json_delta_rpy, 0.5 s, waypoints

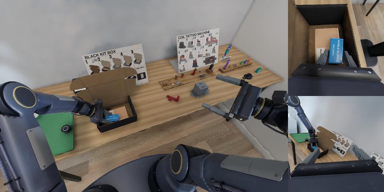R 230 -364 403, 84 53 -12, 53 -75 40, 110. L 473 37 47, -12 -58 -81, -98 19 1, 52. Base. Camera 43 -28 746, 58 -22 -78, -36 -93 0

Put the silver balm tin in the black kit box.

{"right": {"rotation": {"roll": 0.0, "pitch": -0.1, "yaw": 0.0}}, "left": {"position": {"x": 0.1, "y": 0.9, "z": 37.8}, "rotation": {"roll": 0.3, "pitch": -0.6, "yaw": 0.0}, "grip": 0.73}, "base": {"forward": 0.1, "left": 0.1, "turn_left": 0.0}}
